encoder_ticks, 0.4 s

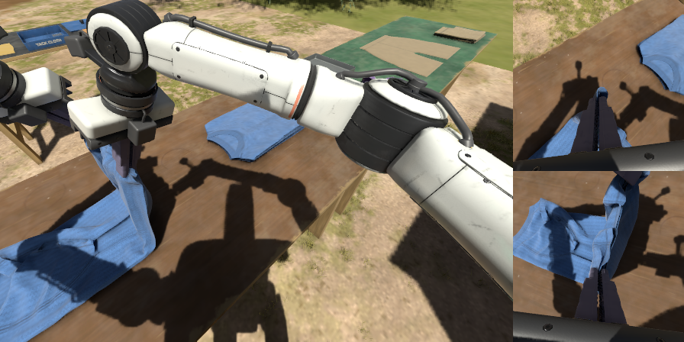R joints 88 -15 -75 65 84 -77 28, 432 255 1053, 5 44 -90, 79 -57 -24, 4. L joints 96 73 -89 103 81 -66 46, 564 385 1053, 53 -8 -84, 19 -96 21, 4. Torso joints 401. Base. Head 0 49. Camera 148 0 1367, 66 0 -75, 0 -100 0
3047,1879,1194,2793,2999,1173,2362,4,3141,2884,1037,3215,2969,1296,2569,4,401,0,0,2048,2048,2602

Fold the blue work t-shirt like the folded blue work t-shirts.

3077,1852,1183,2776,3037,1184,2377,0,3165,2929,1035,3219,3011,1287,2519,1,400,0,0,2048,2048,2602
